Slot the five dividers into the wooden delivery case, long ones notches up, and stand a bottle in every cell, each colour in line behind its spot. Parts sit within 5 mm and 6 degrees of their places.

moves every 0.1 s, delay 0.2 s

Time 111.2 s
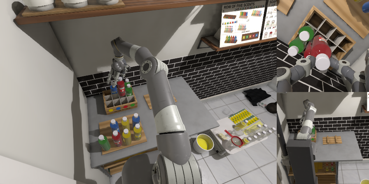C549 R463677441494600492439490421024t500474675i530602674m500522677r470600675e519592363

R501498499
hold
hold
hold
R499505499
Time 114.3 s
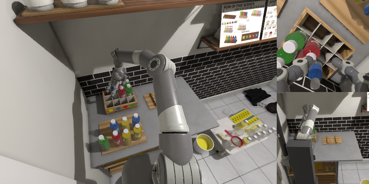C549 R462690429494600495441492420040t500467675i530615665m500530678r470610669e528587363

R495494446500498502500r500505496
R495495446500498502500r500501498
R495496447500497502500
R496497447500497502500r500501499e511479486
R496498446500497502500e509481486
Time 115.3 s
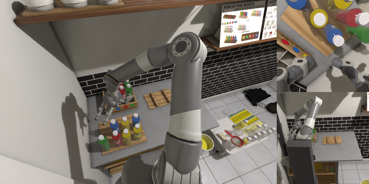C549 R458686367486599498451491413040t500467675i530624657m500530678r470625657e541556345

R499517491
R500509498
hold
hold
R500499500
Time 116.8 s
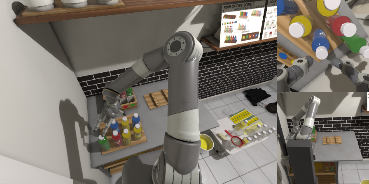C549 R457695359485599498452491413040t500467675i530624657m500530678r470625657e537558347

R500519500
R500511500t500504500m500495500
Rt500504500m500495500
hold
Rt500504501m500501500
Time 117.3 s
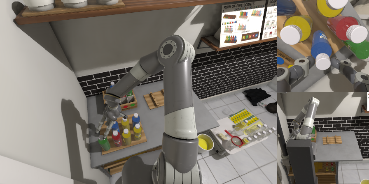C549 R457703358485599497452490413030t500471675i530624657m500525678r470625657e534562350

Rt500507498i500497502m500487496r500497502
Rt500516494i500494505m500473489r500493506
Rt500522490i500492506m500462481r500493506
Ri500492506m500464482r500492506
Rt500523490i500492506m500463482r500492506
R500498500i500492505r500492506
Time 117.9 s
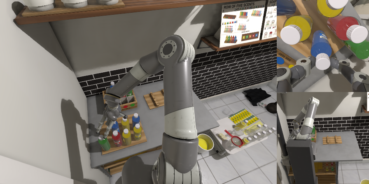C549 R457703358485599498452491413024t500475675i530618662m500522678r470619662e534562350

R500490500t500523491i500492505r500492505
R500480501i500492505r500492505
R500469507i500493504r500492505
R499461516i500494504r500492505e519490491
R497462530i500494504r500492505
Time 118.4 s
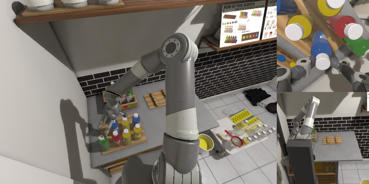C549 R457697359485599498452491413024t500475675i530607669m500522678r470607670e536559348

R496468541500501500500
R495474548500502500500i500493504r500497501
R494478550
R495480551500501500500
R495480552500502500500i500497501r500498501
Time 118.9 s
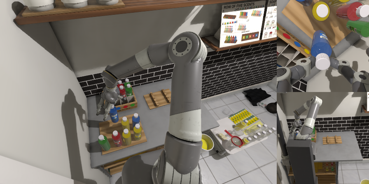C549 R454678382485599498451491414024t500475675i530598675m500522677r470597675e542559348

R494480551
R494480551501501500500e488517512
R495480551501502500500
R495481551
R494484550501502500500
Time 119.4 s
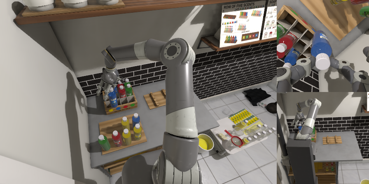C549 R451669408485599498449490415024t500475675i530594676m500522677r470596676e537566353

R495490550
R496508541
R497528530501501500500
R499532516
R500525506
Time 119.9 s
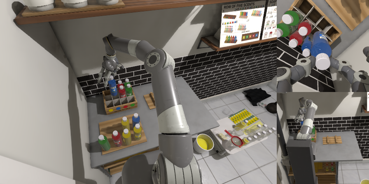C549 R448667433485599497447489416024t500475675i530594676m500522677r470596676e523580360

R500512500
R501503499
hold
hold
hold
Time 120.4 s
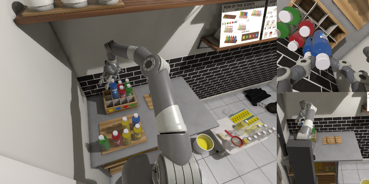C549 R448677436485599498446490416024t500475675i530594676m500522677r470595676e520588362

hold
hold
hold
R501498499
hold
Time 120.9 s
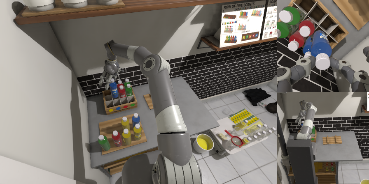C549 R448677436485599499446490416024t500475675i530594676m500522677r470595676e520588362

hold
hold
R500505500
R500512500501500500500
R500517499e503509504
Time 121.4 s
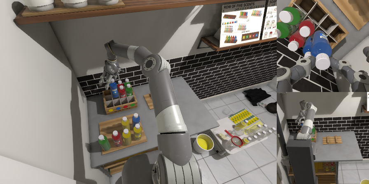C549 R448678436485599499446490416024t500475675i530594676m500522677r470595676e520588363

R500520500
R501527499
R500533500
R500533499
R500527500
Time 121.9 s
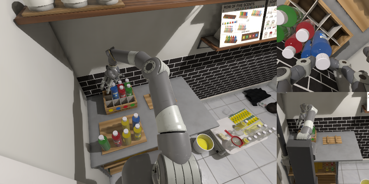C549 R448693436485599499446491416024t500475675i530594676m500522677r470595676e520596365

R501517500
R501510499
hold
R500500500
hold
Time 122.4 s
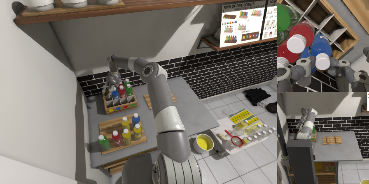C549 R448702435485599499446491416024t500475675i530594676m500522677r470595676e520601366

hold
Rt500518493m500472488r500499500
Rt500506498m500490497
R500498500t500499500m500501500r500501500
R500495500t500498500m500502500r500501500
R501487499t500497500m500503500
R502478497500501500500t500496500m500503500
R506475486501504501500t500494500i500514493m500506500r500514492e520473496
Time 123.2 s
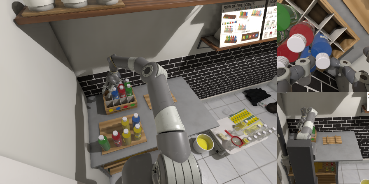C549 R448700435485599499446491416030t500472675i530594676m500525678r470596676e520599365

R511476473501506502500t500496500i500517491m500505500r500521487e534464493
R515480464502508503500i500523486r500520487
R516486460502510503500i500517488r500515489
R516490457502510503500i500513490r500511492
R517493454502511503500i500508494r500508494
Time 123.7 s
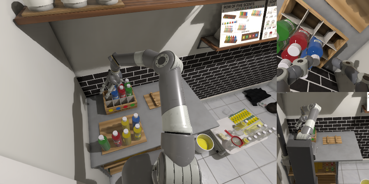C549 R453688421481598506436492424040t500467676i530616664m500530678r470616664e536579360

R519494451502511503500
R520495450502511503500i500502498e518463473
R519496451502512503500
R518498451502512503500
R517499453503511502500i500501499
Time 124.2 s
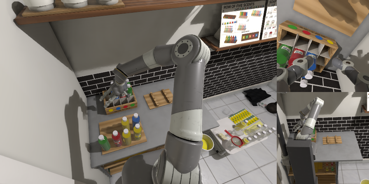C549 R463685398478596515423492437040t500467676i530624658m500531678r470624657e546561349

R515500459503509502500
R514502464502509502500
R512504471501508501500
R508504478501505500500e479486481
R506505482501504500500e486492489
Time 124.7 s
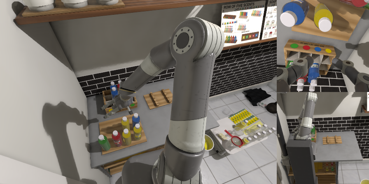C549 R473685374477594526412491454040t500467676i530625657m500531678r470624657e535538326

R507507483501504500500e494497495
R508507483501504500500e504501501
R506509485501504501500
R504515489501503501500
R502517494
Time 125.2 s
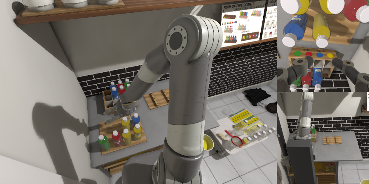C549 R477688365478593529409492460040t500467676i530625657m500531678r470624657e533536323

R500509498500501500500
hold
hold
hold
hold
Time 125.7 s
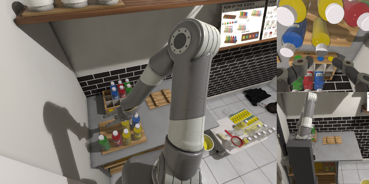C549 R477693363479593530408491462040t500467676i530625657m500531678r470624657e537542331

hold
R500501500
R500501501
hold
hold
